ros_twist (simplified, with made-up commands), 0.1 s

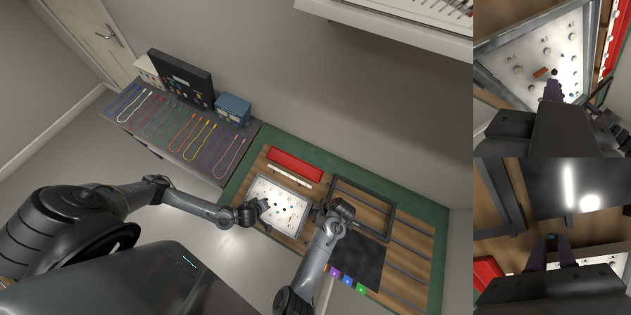R 454 -262 51, 0 0 -100, -100 -10 0, 25. L 341 -42 69, 51 -25 -82, 74 -36 57, 0. Base. Camera 206 32 868, 30 21 -93, 58 -82 0

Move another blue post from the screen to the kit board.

right_twist: {linear: {x: -0.070, y: 0.100, z: 0.117}, angular: {x: 0.00, y: 0.00, z: 0.00}}
right_gripper: {position: 0.025}
left_twist: {linear: {x: 0.000, y: 0.000, z: 0.000}, angular: {x: 0.00, y: 0.00, z: 0.00}}
left_gripper: {position: 0.000}
cmd_vel: {linear: {x: 0.000, y: 0.000}, angular: {z: 0.00}}
